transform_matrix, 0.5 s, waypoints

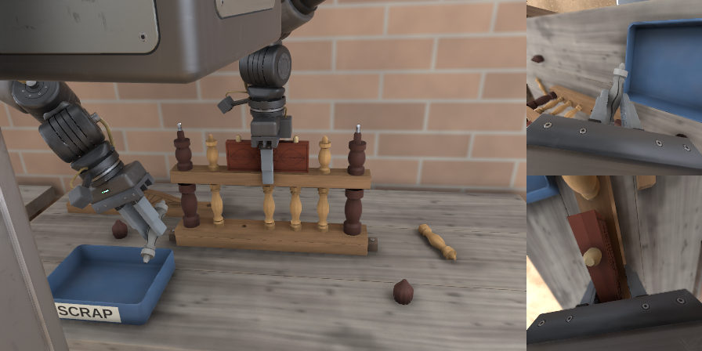R 510 -58 166, 0 0 -100, 99 13 0, 36. L 337 112 118, 15 -44 -88, 10 90 -43, 22. Camera -212 -256 495, 88 26 -41, 26 -96 -4
right matrix: -0.125 0.992 -0.001 0.510 0.992 0.125 -0.001 -0.058 -0.001 -0.001 -1.000 0.166; gripper: 0.036
left matrix: -0.984 0.098 0.151 0.337 0.021 0.896 -0.443 0.112 -0.179 -0.433 -0.884 0.118; gripper: 0.022

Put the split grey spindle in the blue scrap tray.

right matrix: -0.126 0.992 0.000 0.510 0.992 0.126 -0.001 -0.058 -0.001 0.000 -1.000 0.159; gripper: 0.000
left matrix: -0.937 -0.123 -0.328 0.300 -0.113 0.992 -0.052 0.153 0.331 -0.012 -0.943 0.089; gripper: 0.000
